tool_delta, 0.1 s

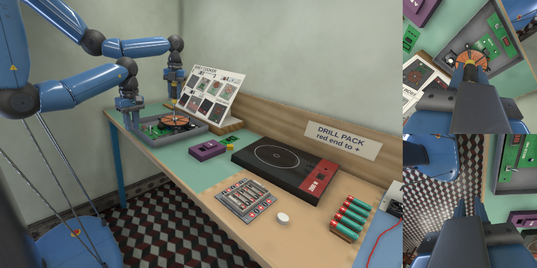R -252 324 708, 0 100 0, 66 0 76, 24. L -110 239 909, 0 100 0, -98 0 19, 30. Base. Camera 1295, 3 43 90, 100 -7 0

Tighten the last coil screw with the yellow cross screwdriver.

R500500500 L492513499500499448470
